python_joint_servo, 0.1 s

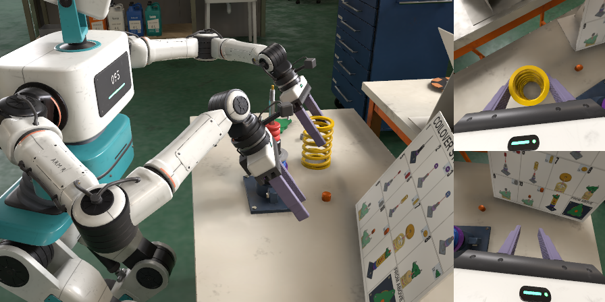R joints 74 41 -64 106 -123 87 50, 582 -169 122, 54 8 -84, 13 -99 -1, 48. L joints 80 49 -77 95 -117 67 38, 638 238 93, 58 -10 -81, -18 -98 0, 84. Torso joints 203. Base. Camera 574 -985 670, -15 87 -46, 99 16 -2
right.servo_j([1.295, 0.715, -1.116, 1.855, -2.151, 1.520, 0.880])
right.gripper.move(0.048)
left.servo_j([1.394, 0.858, -1.343, 1.665, -2.051, 1.167, 0.669])
left.gripper.move(0.084)
torso.move(0.203)
base.move(0.000, 0.000, 0.000)

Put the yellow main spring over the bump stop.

right.servo_j([1.295, 0.717, -1.115, 1.859, -2.151, 1.520, 0.881])
left.servo_j([1.414, 0.856, -1.332, 1.676, -2.038, 1.195, 0.672])
left.gripper.move(0.071)
